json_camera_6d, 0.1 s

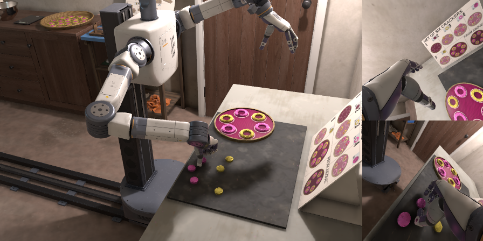R 82 149 1371, 6 84 54, 29 -53 79, 25, tips 16 19 106, 16 75 108, 6 43 74, -10 40 66, -21 39 60. L 369 -278 1377, 6 84 54, -92 -16 35, 96, tips 15 12 123, 21 -106 124, 4 -106 125, -13 -107 122, -28 -104 102. Base. Camera 894, -6 -84 -54
{"right": {"position": [0.082, 0.149, 1.371], "rotation": [-0.954, -0.114, 0.278, 0.294, -0.534, 0.792], "gripper": 0.025, "thumb": [0.016, 0.019, 0.106], "index": [0.016, 0.075, 0.108], "middle": [0.006, 0.043, 0.074], "ring": [-0.010, 0.040, 0.066], "little": [-0.021, 0.039, 0.060]}, "left": {"position": [0.369, -0.278, 1.377], "rotation": [-0.378, 0.523, -0.764, -0.924, -0.163, 0.345], "gripper": 0.096, "thumb": [0.015, 0.012, 0.123], "index": [0.021, -0.106, 0.124], "middle": [0.004, -0.106, 0.125], "ring": [-0.013, -0.107, 0.122], "little": [-0.028, -0.104, 0.102]}, "base": [0.000, 0.000, 0.000]}

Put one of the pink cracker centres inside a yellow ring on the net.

{"right": {"position": [0.082, 0.154, 1.374], "rotation": [-0.954, -0.113, 0.279, 0.295, -0.534, 0.792], "gripper": 0.023, "thumb": [0.017, 0.021, 0.106], "index": [0.017, 0.072, 0.108], "middle": [0.006, 0.043, 0.074], "ring": [-0.010, 0.040, 0.066], "little": [-0.021, 0.039, 0.059]}, "left": {"position": [0.369, -0.278, 1.377], "rotation": [-0.378, 0.522, -0.764, -0.924, -0.163, 0.345], "gripper": 0.096, "thumb": [0.015, 0.012, 0.123], "index": [0.021, -0.106, 0.124], "middle": [0.004, -0.106, 0.125], "ring": [-0.013, -0.107, 0.122], "little": [-0.028, -0.104, 0.102]}, "base": [0.000, 0.000, 0.000]}
